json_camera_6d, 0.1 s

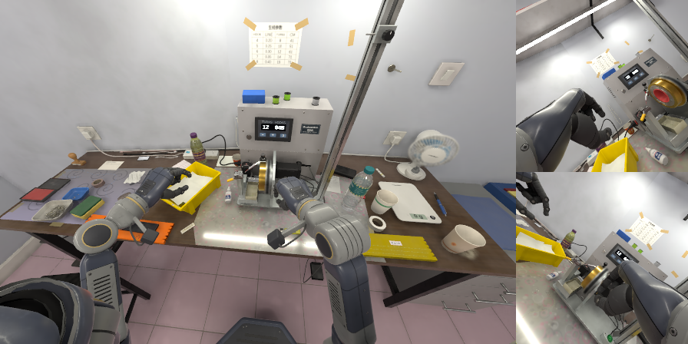R 60 78 514, -17 32 93, -29 -92 26, 0, tips 15 37 124, 16 57 125, 6 44 68, -10 42 60, -22 41 54. L -224 30 538, 33 0 94, -28 96 9, 13, tips 15 -27 124, 15 -66 125, 6 -44 74, -10 -40 66, -21 -39 60. Base. Head 6 43. Camera 1396, 0 -73 -68
{"right": {"position": [0.060, 0.078, 0.514], "rotation": [-0.944, 0.223, -0.245, -0.285, -0.922, 0.260], "gripper": 0.000, "thumb": [0.015, 0.037, 0.124], "index": [0.016, 0.057, 0.125], "middle": [0.006, 0.044, 0.068], "ring": [-0.010, 0.042, 0.060], "little": [-0.022, 0.041, 0.054]}, "left": {"position": [-0.224, 0.030, 0.538], "rotation": [0.903, 0.292, -0.316, -0.277, 0.956, 0.094], "gripper": 0.013, "thumb": [0.015, -0.027, 0.124], "index": [0.015, -0.066, 0.125], "middle": [0.006, -0.044, 0.074], "ring": [-0.010, -0.040, 0.066], "little": [-0.021, -0.039, 0.060]}, "base": [0.000, 0.000, 0.000], "head": [0.097, 0.749]}

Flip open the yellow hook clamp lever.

{"right": {"position": [0.060, 0.093, 0.528], "rotation": [-0.944, 0.223, -0.245, -0.285, -0.922, 0.260], "gripper": 0.000, "thumb": [0.015, 0.040, 0.123], "index": [0.016, 0.055, 0.124], "middle": [0.006, 0.044, 0.067], "ring": [-0.010, 0.042, 0.060], "little": [-0.021, 0.040, 0.054]}, "left": {"position": [-0.225, 0.045, 0.553], "rotation": [0.903, 0.293, -0.315, -0.278, 0.956, 0.093], "gripper": 0.012, "thumb": [0.015, -0.027, 0.124], "index": [0.015, -0.065, 0.125], "middle": [0.006, -0.043, 0.074], "ring": [-0.010, -0.040, 0.066], "little": [-0.021, -0.039, 0.059]}, "base": [0.000, 0.000, -0.001], "head": [0.096, 0.749]}
